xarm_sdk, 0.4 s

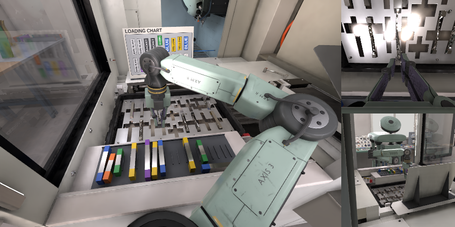R 642 -20 149, 0 1 -100, 0 -100 -1, 13. Base. Head -8 41. Camera 240 -11 542, 75 -10 -66, -14 -99 0
arm.set_servo_cartesian([642.0, -20.3, 148.9, -179.7, -0.1, 0.1])
arm.set_gripper_position(95)
base.move(0.0, 0.0, 0.0)
head.move(-7.8, 41.1)

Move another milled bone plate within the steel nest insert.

arm.set_servo_cartesian([646.1, -125.5, 142.7, -180.0, -0.1, 0.0])
arm.set_gripper_position(0)
base.move(0.0, -0.1, 0.0)
